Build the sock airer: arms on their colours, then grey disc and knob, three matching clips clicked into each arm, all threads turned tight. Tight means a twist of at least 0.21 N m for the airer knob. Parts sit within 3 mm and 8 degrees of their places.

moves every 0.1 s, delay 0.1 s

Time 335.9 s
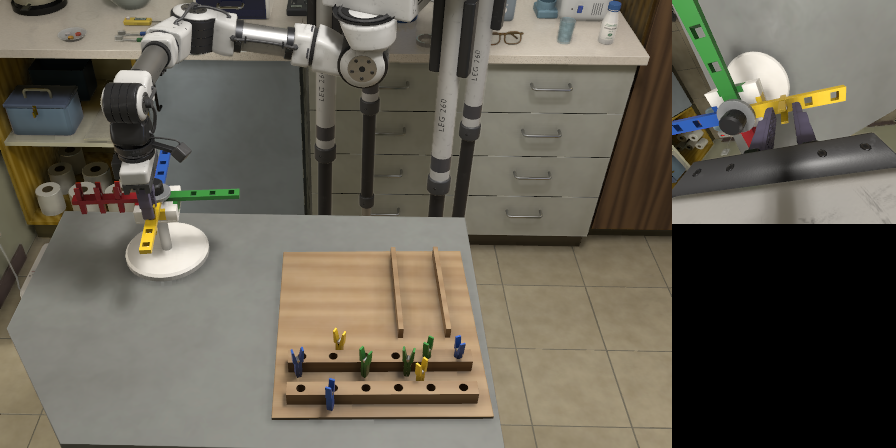C539 R417710516500600500506500400024e430662605

R533471480500503500500
R543484474500506500500
R549496470500508500500
R550504469501508500500
R550510470501508500500
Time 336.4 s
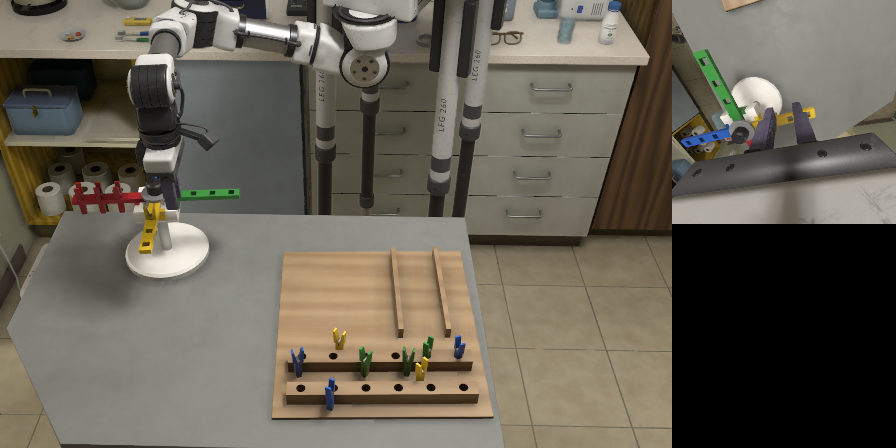C539 R434698506500600500499500400024e433654595

R550513471500508500500
R550514471499508500500
R549514470500508500500
R549515470500507500500
R549515470500508500500
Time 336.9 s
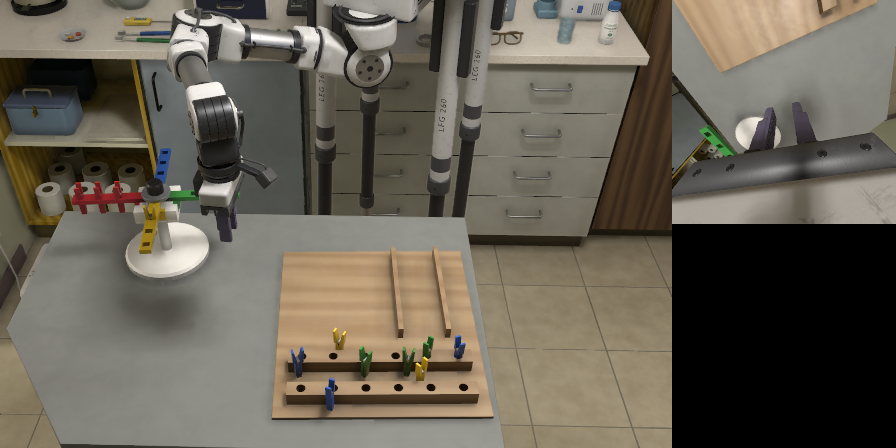C539 R460705491500600500485500401024e437654577

R549515471499508500500
R549514471499508500500
R549515471500508500500
R549517470500508500500
R547521471500507500500
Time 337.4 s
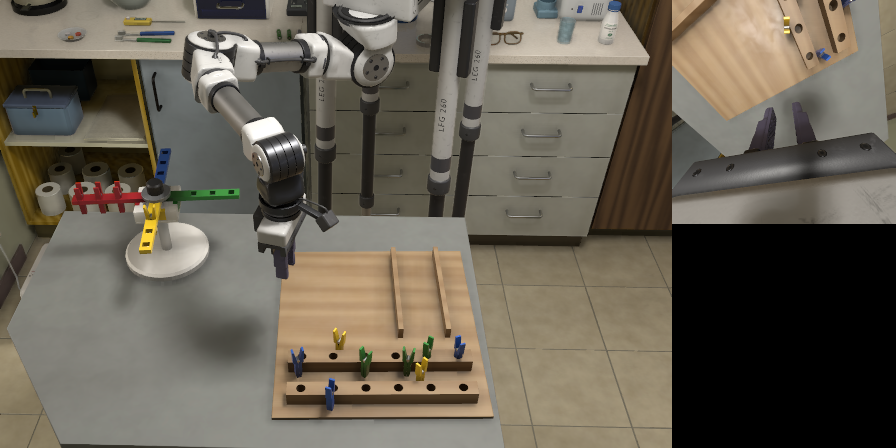C539 R485712476500600500471500404024e447656557

R543526474500507500500
R533531480499508500500
R522533487499508500500
R511528494
R504519498
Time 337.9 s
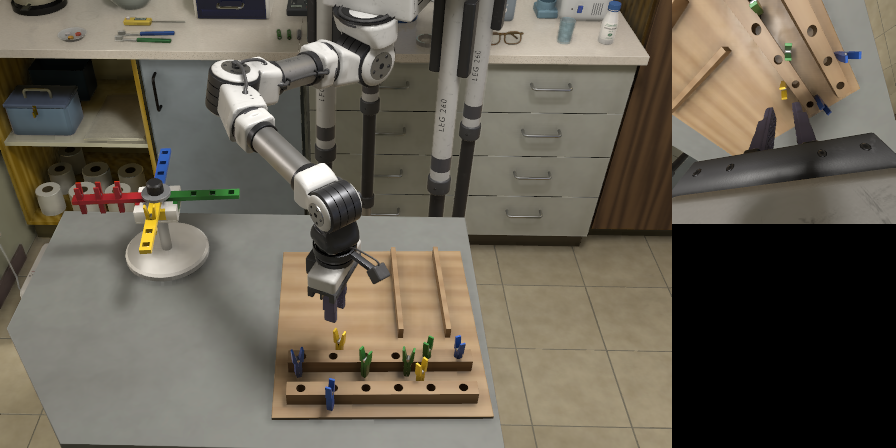C539 R504726464500600500458500409024e458663541

R500509500
R499503501
hold
hold
hold
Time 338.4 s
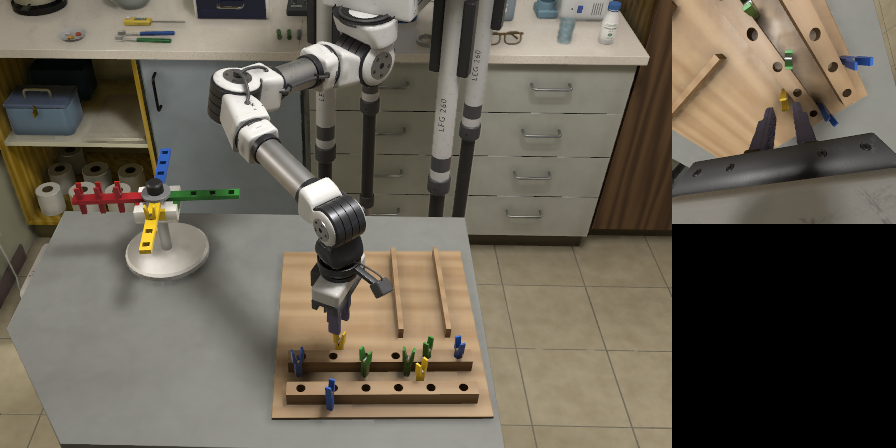C539 R505731463500600500457500410024e458665540

R501508500500501500500
R501515500
R501520500
R500518499
R500514500
R500510500500500500482
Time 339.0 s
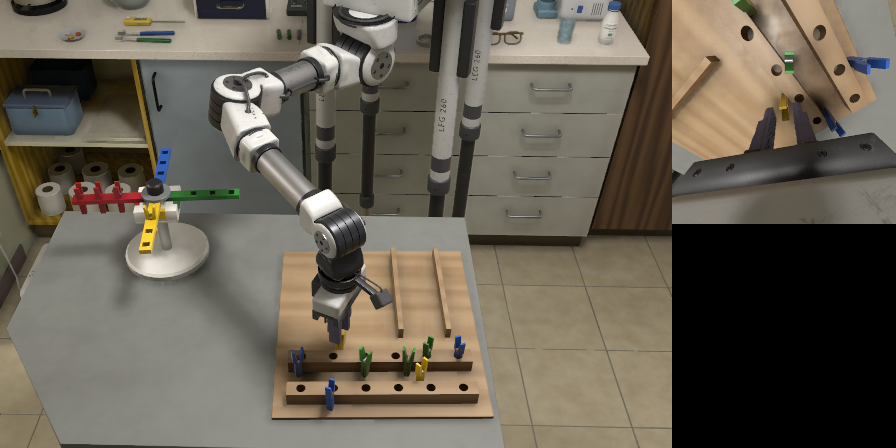C539 R505738463500600500456500410024e458669539

R500506500
R500504500
hold
hold
hold
